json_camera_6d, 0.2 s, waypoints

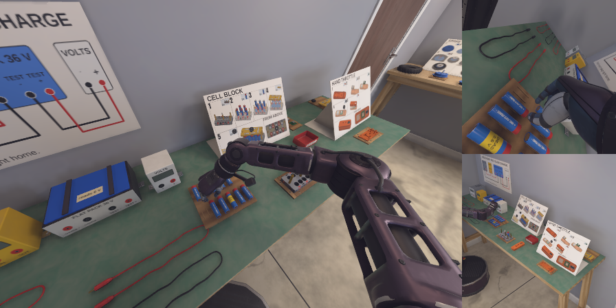R -66 144 515, -7 62 78, -86 35 -36, 11, tips 13 23 104, 13 56 106, 6 36 62, -8 34 55, -18 33 50. Base. Camera 527, 0 -72 -70
{"arm": {"position": [-0.066, 0.144, 0.515], "rotation": [0.498, 0.698, -0.515, -0.864, 0.352, -0.359], "gripper": 0.011, "thumb": [0.013, 0.023, 0.104], "index": [0.013, 0.056, 0.106], "middle": [0.006, 0.036, 0.062], "ring": [-0.008, 0.034, 0.055], "little": [-0.018, 0.033, 0.050]}, "base": [0.000, 0.000, 0.000]}

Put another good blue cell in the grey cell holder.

{"arm": {"position": [-0.067, 0.160, 0.531], "rotation": [0.498, 0.698, -0.515, -0.864, 0.352, -0.359], "gripper": 0.012, "thumb": [0.013, 0.022, 0.104], "index": [0.013, 0.056, 0.106], "middle": [0.006, 0.036, 0.062], "ring": [-0.008, 0.034, 0.055], "little": [-0.018, 0.033, 0.050]}, "base": [0.000, 0.000, 0.000]}
